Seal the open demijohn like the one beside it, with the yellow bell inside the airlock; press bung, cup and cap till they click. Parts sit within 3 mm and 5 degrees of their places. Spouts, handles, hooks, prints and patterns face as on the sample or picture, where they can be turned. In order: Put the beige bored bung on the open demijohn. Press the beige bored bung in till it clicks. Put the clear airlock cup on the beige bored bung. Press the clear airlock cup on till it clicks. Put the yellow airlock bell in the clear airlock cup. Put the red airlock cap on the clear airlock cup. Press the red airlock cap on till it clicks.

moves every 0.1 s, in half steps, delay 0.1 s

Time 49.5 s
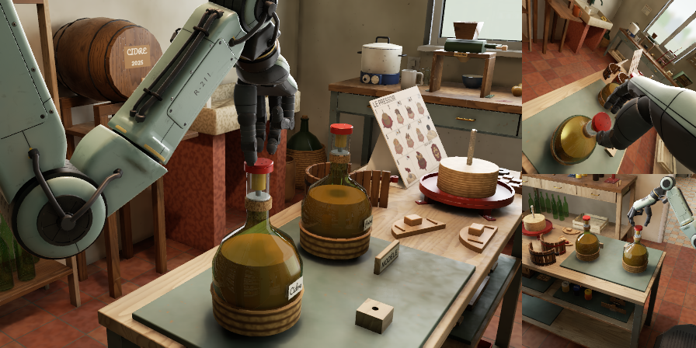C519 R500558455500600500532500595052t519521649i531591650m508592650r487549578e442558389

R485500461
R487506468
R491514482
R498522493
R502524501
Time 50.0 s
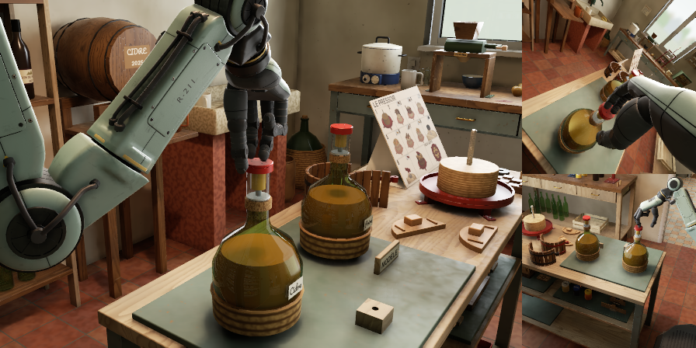C519 R496560447500600500532500595052t519521649i531591650m508591650r487549579e437559384

R500528500m500501500
R501536498
R501542498m500503501
R501548498i499502501
R503552500i499503502m500504502
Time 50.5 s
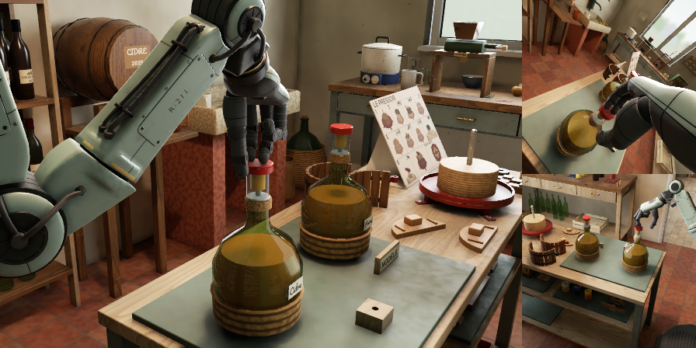C519 R497561448502600505531495595050t519521649i531589649m508589648r487549579e434560382

R501552498488500505500
Rm500506503
Ri500504503
Rm500506504
R502548501i500505503
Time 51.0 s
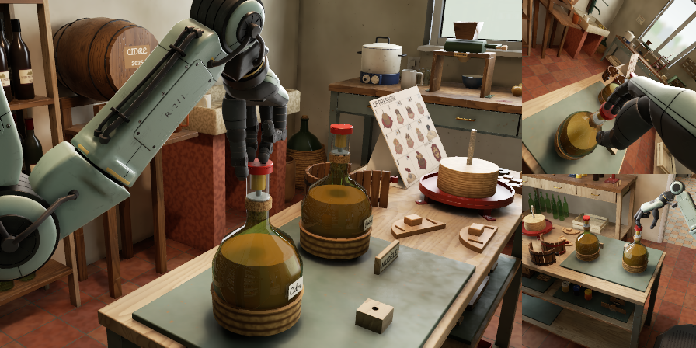C519 R496561448502600508531492595050t519521649i531590649m508589649r487549579e433560381

R503536503m500507503
R503520503t500501500m501506503
R504500501i500504501m501506502
R507482498
R513478482i500502499
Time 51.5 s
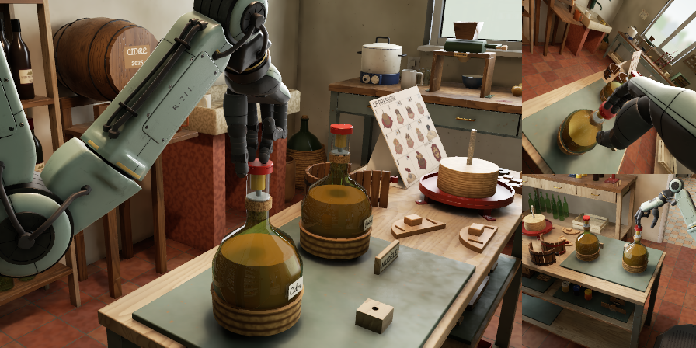C519 R497560447500600503531497595054t520521649i531593652m509594652r487549579e435560382

R518484460i500498499m500497499
R520494449i500497499m499495498
R521500450
R523504451m500498499
R523506454
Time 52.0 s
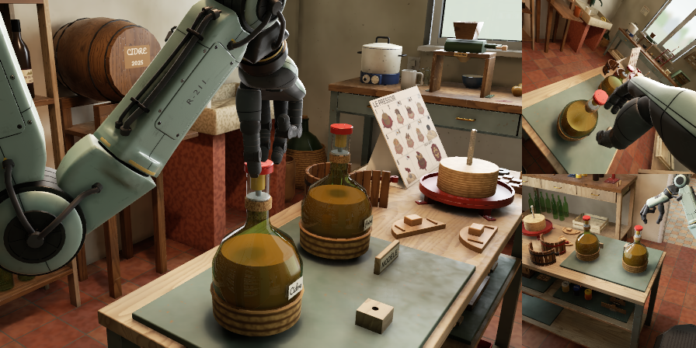C519 R502557435500600501531499595051t520521649i531591650m508591650r487549579e440559382

R519506459
R516502466
R507502482
R501502496
hold
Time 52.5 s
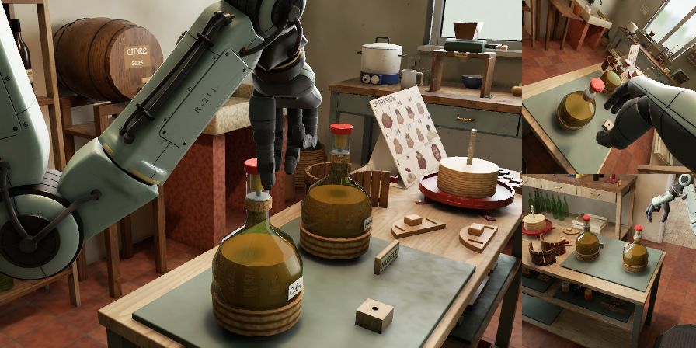C519 R506558427500600501531500595051t520521649i531591650m508591650r487549579e441559380

hold
R500500500
hold
hold
hold
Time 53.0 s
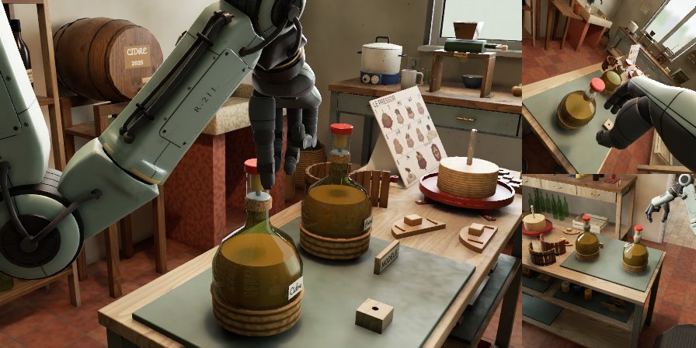C519 R506558427500600500531500595051t520521649i531591650m508591650r487549579e441559380

hold
hold
hold
hold
hold
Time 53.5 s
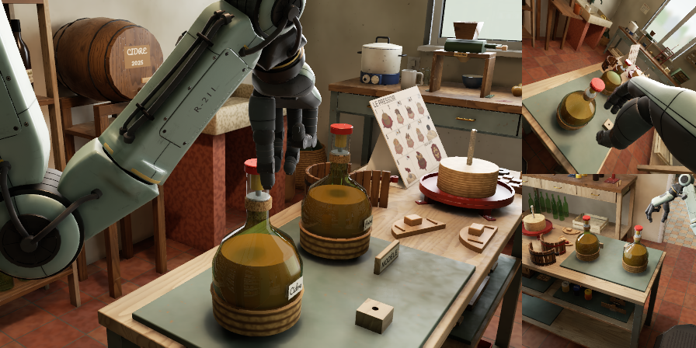C519 R506558427500600500531500595051t520521649i531591650m508591650r487549579e441559380

hold
hold
hold
hold
hold
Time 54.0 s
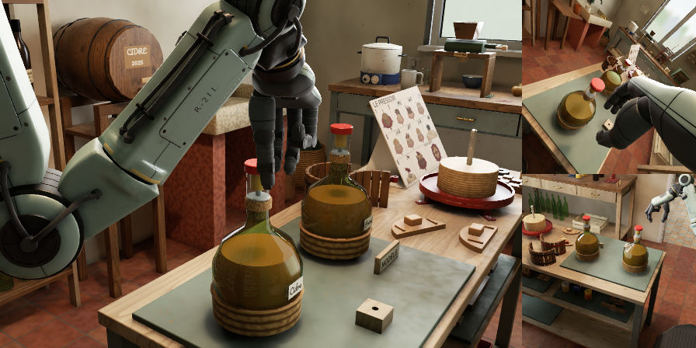C519 R506558427500600500531500595051t520521649i531591650m508591650r487549579e441559380

done
